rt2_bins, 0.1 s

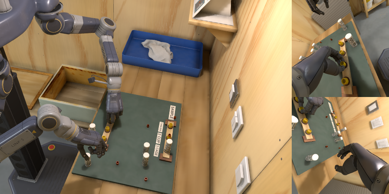R 418 -249 165, 18 -27 -94, 83 55 0, 29, tips 15 25 125, 24 69 125, 6 69 125, -10 40 66, -21 39 59. L 408 28 53, 0 0 -100, -27 96 0, 9, tips 15 -35 124, 24 -61 126, 6 -57 125, -10 -40 60, -21 -40 54. Base. Camera 624 -723 996, -6 70 -71, 98 18 10

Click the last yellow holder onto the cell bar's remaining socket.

0 128 128 128 128 128 128 178 128 128 128 128 128 128 128 128 128 128 128 128 128 128 128 128 128 127 128 128 128 255 128 122 126 128 131 127 128 131 126 128 128 128 128 128 128 128 128 128
